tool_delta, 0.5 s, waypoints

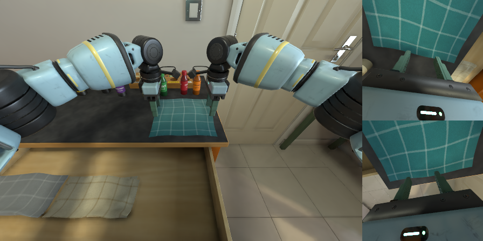R 120 292 401, -1 100 -1, -2 1 100, 59. L -101 292 398, -1 100 -1, 2 -1 -100, 60. Base. Head 0 42. Camera 1188, 0 67 74, 100 0 0

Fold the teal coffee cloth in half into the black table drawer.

R502513533499500500500 L504488534501500500500 B500500500
